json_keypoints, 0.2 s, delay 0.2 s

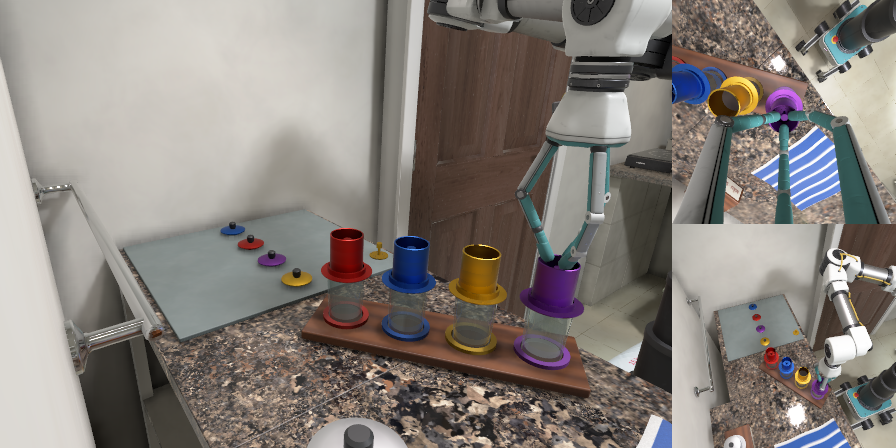R 512 -51 1077, 0 0 -100, -36 93 0, 14, tips 0 -13 199, 12 7 200, -11 6 199. Base. Camera 1043 194 1310, -55 -76 -35, -81 58 1
{"arm": {"points": [511.9, -51.0, 1197.4, 518.1, -67.1, 1077.4, 506.0, -35.3, 1077.4], "thumb": [0.0, -13.4, 199.5], "index": [12.3, 7.0, 199.7], "middle": [-11.1, 6.4, 199.5]}, "base": [0.0, 0.0, 0.000]}

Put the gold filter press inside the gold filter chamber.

{"arm": {"points": [508.3, -91.4, 1211.2, 514.5, -107.6, 1091.3, 502.3, -75.4, 1091.2], "thumb": [0.0, -13.2, 199.9], "index": [12.5, 7.1, 199.6], "middle": [-11.4, 6.4, 199.4]}, "base": [-0.2, 0.1, 0.000]}
